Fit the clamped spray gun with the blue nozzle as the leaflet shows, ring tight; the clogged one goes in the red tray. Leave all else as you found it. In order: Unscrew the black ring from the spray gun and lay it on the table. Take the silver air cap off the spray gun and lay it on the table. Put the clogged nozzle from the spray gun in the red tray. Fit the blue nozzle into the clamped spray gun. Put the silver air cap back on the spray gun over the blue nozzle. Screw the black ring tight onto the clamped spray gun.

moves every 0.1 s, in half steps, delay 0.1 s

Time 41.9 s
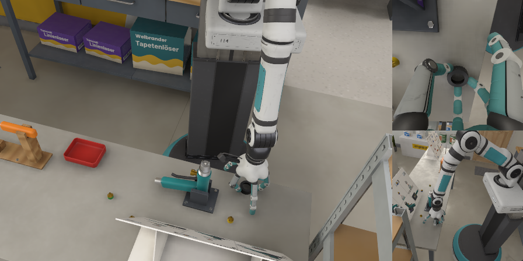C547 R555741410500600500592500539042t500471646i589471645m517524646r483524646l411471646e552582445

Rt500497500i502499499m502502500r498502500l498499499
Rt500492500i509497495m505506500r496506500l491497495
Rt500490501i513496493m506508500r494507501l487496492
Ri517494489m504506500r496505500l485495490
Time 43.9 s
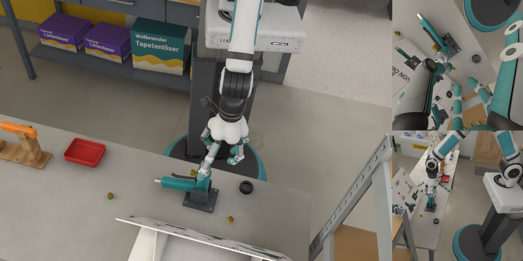C547 R525688403501600500594500465043t500470647i613464629m517524647r482524647l388463629e537552472

R447504488500518503500
R468522493501512502500
R485528497500508500500
R496518501
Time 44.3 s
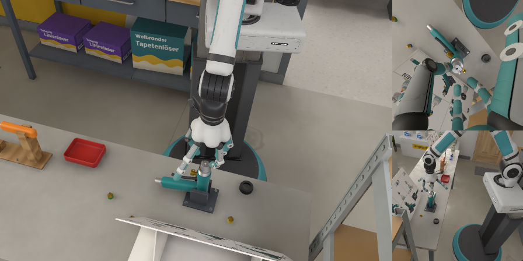C547 R518691401500600501590500456043t500470647i613464629m517524647r482524647l387463629e533554470

R497504503498502501500
hold
R500498503
R501502502
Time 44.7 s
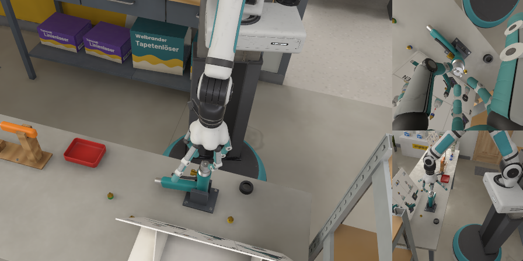C547 R517692401500600500589500455043t500470647i613464629m517524647r482524647l387463629e533555468

R501512502
R500524503
R500530503
R498528501t500502500m499499500r502498500
